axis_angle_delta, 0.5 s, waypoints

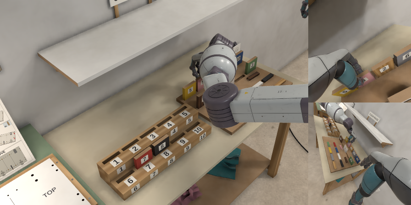R 508 -531 1081, 0 0 -100, 83 55 0, 119, tips 21 -14 152, 30 130 154, 6 130 155. L 852 -63 853, 0 0 -100, -99 12 0, 11, tips 21 -42 153, 30 -73 155, 5 -73 155. Base. Camera 98 1066 1824, 53 -55 -64, -75 -66 -7

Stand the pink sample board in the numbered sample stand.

right thumb: 0.0 0.0 0.0; index: 0.0 0.0 0.0
left position: 0.0 0.0 0.5; gripper: 0.0; thumb: 0.2 -1.7 -0.5; index: -0.1 1.0 -0.4; middle: 0.1 0.5 -0.2
